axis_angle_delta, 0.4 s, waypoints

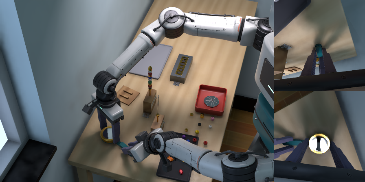R 582 -294 23, 0 0 -100, 35 -94 0, 70. L 536 -208 19, 32 -59 -75, 88 47 0, 21. Base. Camera 763 709 1279, -19 -67 -72, -96 29 -2

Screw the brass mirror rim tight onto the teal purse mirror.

right position: 0.0 0.0 0.0; rotation: 0.00 0.00 -1.00 49.0; gripper: 6.0
left position: 0.0 0.0 0.0; rotation: 0.00 0.12 0.99 0.1; gripper: 0.0
base: 0.0 0.0 0.0
